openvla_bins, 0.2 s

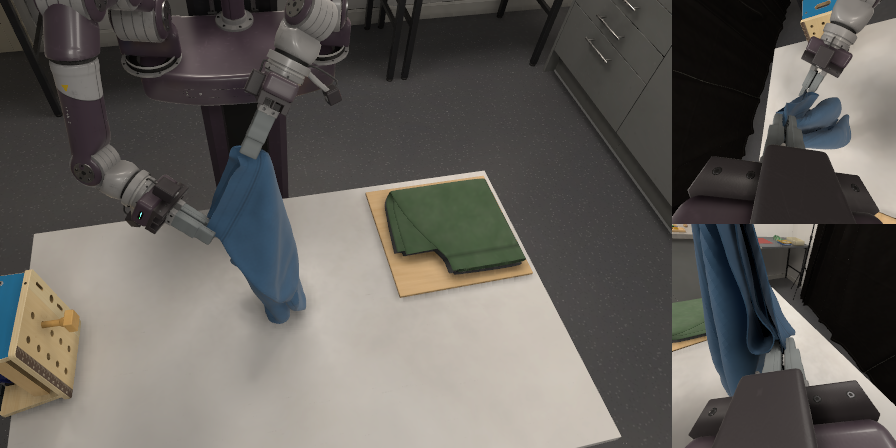R -225 15 954, 84 53 13, -24 57 -79, 8. L -136 -121 860, -44 87 21, -18 -31 93, 7. Base. Camera 1139, 5 -60 -80

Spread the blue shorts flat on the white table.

115 124 121 113 120 145 14 128 128 128 128 128 128 20 128 128 128
